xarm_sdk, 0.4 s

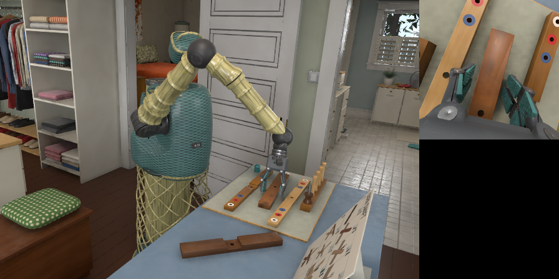R 654 99 44, 17 -28 -94, -85 -53 0, 66. Base. Camera 1556 -834 669, -79 53 -31, 54 84 5
arm.set_servo_cartesian([653.7, 98.5, 44.1, 179.9, -19.1, -58.2])
arm.set_gripper_position(499)
base.move(0.0, 0.0, 0.0)

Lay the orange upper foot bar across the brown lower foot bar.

arm.set_servo_cartesian([653.3, 98.7, 34.0, 180.0, -19.1, -58.2])
